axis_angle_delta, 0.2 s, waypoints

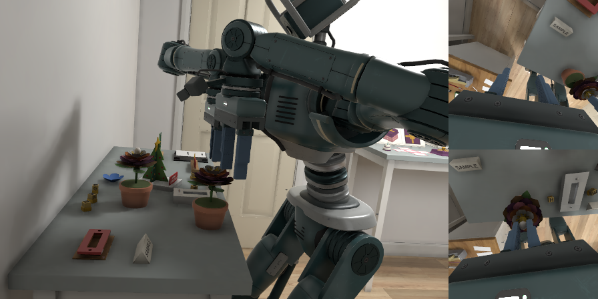R 298 66 173, 0 0 -100, -5 -100 0, 15. L 339 304 207, 0 0 -100, 4 -100 0, 55. Base. Camera 564 918 367, -31 -93 -20, -95 30 9

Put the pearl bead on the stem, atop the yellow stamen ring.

right position: -0.1 -0.1 -0.9; gripper: 1.3
left position: 0.0 0.0 0.1; rotation: -0.12 -0.10 -0.99 0.7
base: 0.0 0.0 0.0
